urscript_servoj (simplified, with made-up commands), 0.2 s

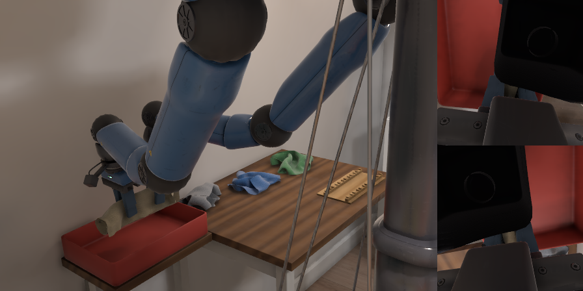R joints -15 34 62 7 -94 -74, 613 -41 134, 0 12 -99, 100 0 0, 19. L joints -15 33 63 7 -94 -75, 613 50 134, 0 -13 -99, -100 0 0, 19. Torso joints 738. Base. Camera -392 705 702, 67 -66 -33, -71 -70 -5
right: servoj([-0.2675, 0.5872, 1.0851, 0.1149, -1.6369, -1.2968])
right: rq_move(203)
left: servoj([-0.2552, 0.5818, 1.0942, 0.1225, -1.6400, -1.3042])
left: rq_move(204)
set_torso([0.738])
set_base([0.000, 0.000, 0.0000])

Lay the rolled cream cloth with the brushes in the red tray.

right: servoj([-0.2696, 0.5932, 1.0675, 0.1116, -1.6209, -1.3019])
right: rq_move(214)
left: servoj([-0.2529, 0.5833, 1.0842, 0.1226, -1.6254, -1.3042])
left: rq_move(215)
